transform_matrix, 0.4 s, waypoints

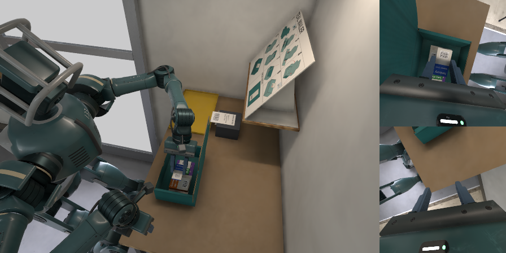R 375 -218 934, 6 20 -98, 97 -26 0, 60. L 451 2 915, -4 -41 -91, -100 6 1, 34. Base. Camera 565 -461 1637, -11 69 -72, 99 15 0
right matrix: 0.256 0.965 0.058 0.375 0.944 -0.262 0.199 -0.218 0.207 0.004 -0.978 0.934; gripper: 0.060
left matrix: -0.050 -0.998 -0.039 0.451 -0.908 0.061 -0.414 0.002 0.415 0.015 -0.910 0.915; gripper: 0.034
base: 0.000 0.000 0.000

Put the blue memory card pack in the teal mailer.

right matrix: 0.255 0.965 0.058 0.375 0.944 -0.262 0.200 -0.218 0.208 0.004 -0.978 0.934
left matrix: -0.040 -0.999 -0.027 0.455 -0.907 0.048 -0.418 -0.001 0.418 0.007 -0.908 0.915; gripper: 0.026
